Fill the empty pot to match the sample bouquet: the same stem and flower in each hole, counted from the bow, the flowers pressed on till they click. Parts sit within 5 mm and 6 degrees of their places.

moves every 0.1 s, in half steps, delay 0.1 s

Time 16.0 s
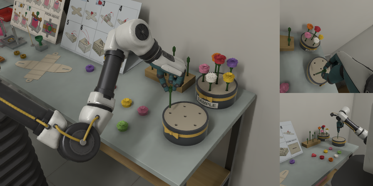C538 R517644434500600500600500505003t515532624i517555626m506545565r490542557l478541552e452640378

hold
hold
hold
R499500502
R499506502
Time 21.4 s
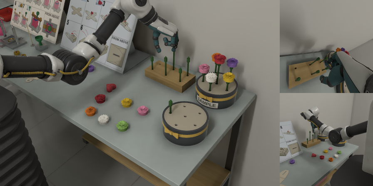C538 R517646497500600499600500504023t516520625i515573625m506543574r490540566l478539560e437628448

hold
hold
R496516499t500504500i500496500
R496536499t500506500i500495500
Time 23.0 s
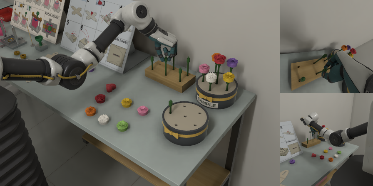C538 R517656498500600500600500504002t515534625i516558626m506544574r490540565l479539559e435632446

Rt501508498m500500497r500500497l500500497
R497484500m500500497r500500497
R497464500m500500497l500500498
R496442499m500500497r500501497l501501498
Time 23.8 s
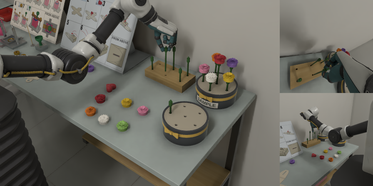C538 R518643497500600500600500504001t515535624i516558626m506544567r490541559l479541553e437627448

R522478390
R521484387
R523486386
R521486387
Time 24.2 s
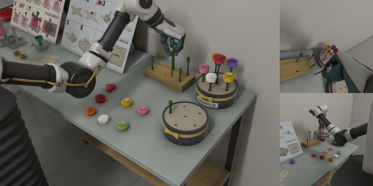C538 R522639476500600500600500504001t515535624i516558626m506544565r490542558l479541553e444634435

R520488389
R519488391
R519488398
R515494420
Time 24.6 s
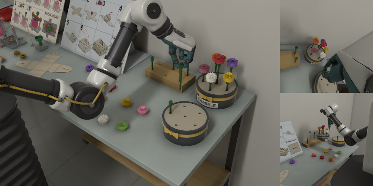C538 R527637454500600500600500504001t515535624i516558626m506544565r490542558l479541553e452638414

R508508447
R503514472
hold
hold
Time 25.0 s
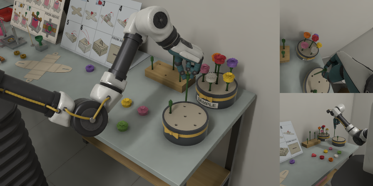C538 R530638441500600500600500504001t515535624i516558626m506544565r490542558l479541553e455638399

hold
R497498500
R494502501
R492508501
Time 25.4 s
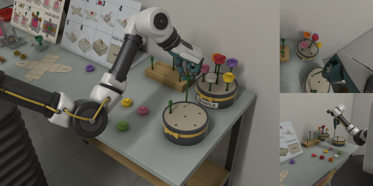C538 R530639441500600500600500504001t515535624i516558626m506544565r490542558l479541553e455638398

R492508501
R493508500
R494506501
R496506499
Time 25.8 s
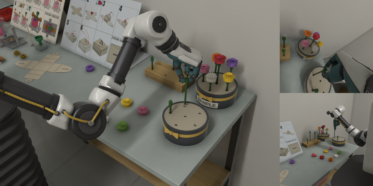C538 R529641441500600500600500504001t515535624i516558626m506544565r490542558l479541553e454639398

R497506500
R497504500
R497504500
R497504500
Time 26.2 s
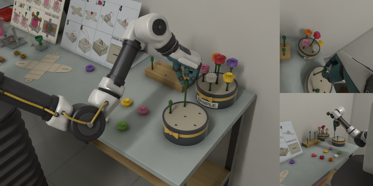C538 R529643442500600500600500504001t515535624i516558626m506544565r490542558l479541553e454640397

R496506499
R496508499
R497508500
R497508500
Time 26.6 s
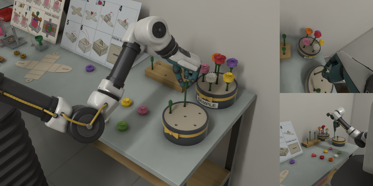C538 R529645442500600500600500504001t515535624i516558626m506544565r490542558l479541553e453641396

R497508500
R496508499
R496508499
R497508500
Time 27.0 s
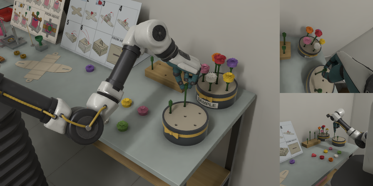C538 R529648442500600500600500504001t515535624i516558626m506544565r490542558l479541553e452642396

R497508500
R497508500
R497508500
R498510499
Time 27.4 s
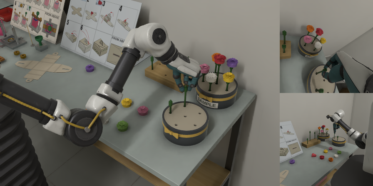C538 R529650442500600500600500504001t515535624i516558626m506544565r490542558l479541553e451643395

R497510498
R496508499
R497496500
hold
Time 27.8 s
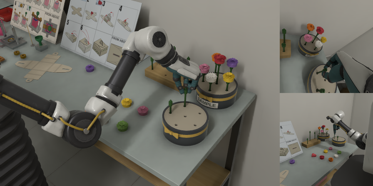C538 R529652442500600500600500504001t515535624i516558625m506544565r490542558l479541553e451643394

hold
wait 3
Rt501507498i501493498r499501499
R497494500t501503499i501497499
R497490500t500499500i500501500r500499500
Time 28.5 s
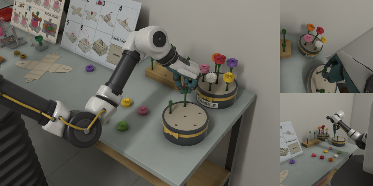C538 R529652442500600500600500504001t515535624i516558626m506544565r490542558l479541553e451643395

R497474500t500498500i500502500r501499501
R497456500500498500500t500496500i499504500
R497438500t500489500i499512500m500500502r500500502l500500502
R499432509500494500500t500488500i499513500m500499505r500499504l501498503
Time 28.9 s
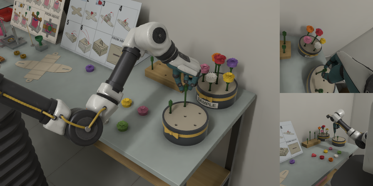C538 R529648442500600500600500505005t515533625i516560626m506544564r491541558l478541553e452642396

R506448543500486500500m500500504r500499504l501498503
R512476580500478500500m500500502r500499504l501498503
R516498605500474500500m500500505r499501503l500500502
R517506608500472500500m500500505r499500502l500500502
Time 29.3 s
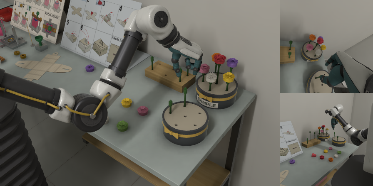C538 R530639450500600500599500514022t515521625i515573626m506544569r491540563l479539556e454637407

R516508605500470500500r500500502
R517510603501468498500l500500502
R517510603501470498500
R517510603501472498500m500500501r500500501
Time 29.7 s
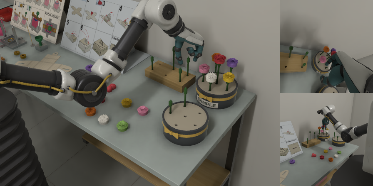C538 R534641472499600500594501534023t515521625i515573626m507544574r490540565l479539559e453630425

R515510596501474498500
R512512583501478498500
R508516557501486498500
R505520531501492498500
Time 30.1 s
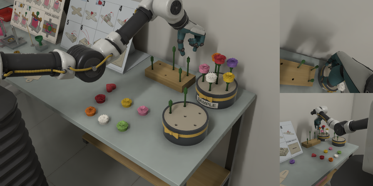C538 R538644491499600499586501551023t515521625i515573626m507543574r490540566l479539560e452617439

R500516510
R499504502
R497496498501500498500
R496496499
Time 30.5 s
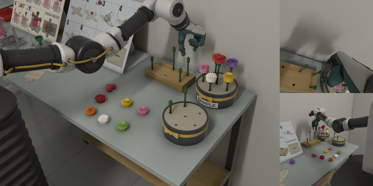C538 R539647496499600500584501554023t515521625i515573626m507543574r490540566l479539560e452614441

hold
hold
hold
hold
R500516497t500506500i500494500
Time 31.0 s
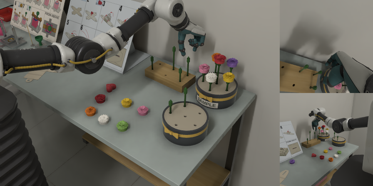C538 R539647496500600500584500554023t515521625i515573626m507543574r490540566l479539560e452614441

R500534497
R498542496t500505500i500494500
R497532498t500505500i500494500
R497518498t500505500i500494500
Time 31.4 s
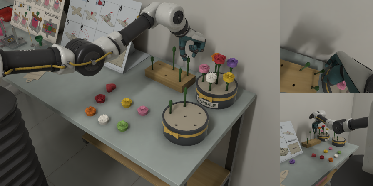C538 R539654496500600500584500554014t515526625i515567626m507543574r490540566l479539560e452616440

Rt500505500i501493500
R496498499t500504500i501493500
Rt500505500i501493500
Rt500505500i501493500
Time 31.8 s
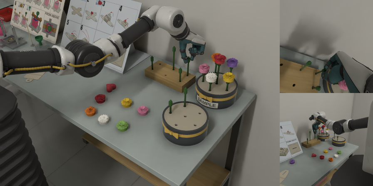C538 R539656495500600500584500554004t515532625i516559626m507544574r490540566l479539560e451617440

Rt500501499i500496499
Rt500505498i501493497m500500499r500500499l500501499
Rt500508497i501492496m500500497r500500497l501500497
Rt501509498i501494498l501500497
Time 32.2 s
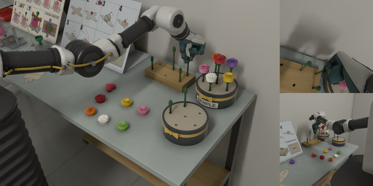C538 R539656496500600500584500554002t515533624i516556626m507544574r490540566l479539559e451617440

Rt501509498i501493498m500500497r500500497l501500497
Rm500500497r500500497l500500497
R497484498m500500497r500500497
R497464498
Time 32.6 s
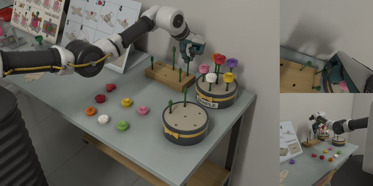C538 R539656496500600500584500554001t515534624i516557626m507544570r491540561l479539555e451617440

R497440498i502491497m500500497r500501498l500501498
R496424499
R496408499
R497394498i501492497m500501498r499501498l500501499
